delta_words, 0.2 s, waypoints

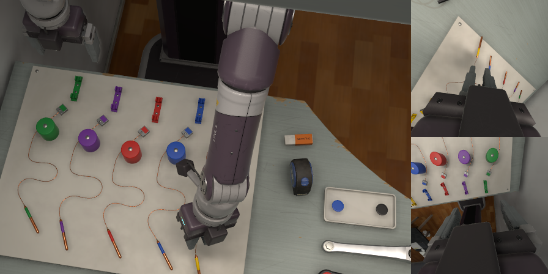R -261 916 512, 0 100 0, -99 0 14, 94. L -13 1021 169, -20 95 -23, -91 -27 -32, 21. Base. Camera 1117, 0 94 34, 100 0 0

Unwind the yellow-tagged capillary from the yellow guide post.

R right 0 tipaway 0 L right 5 up 29 away 23 tipaway 1 ccw 6 B500500500
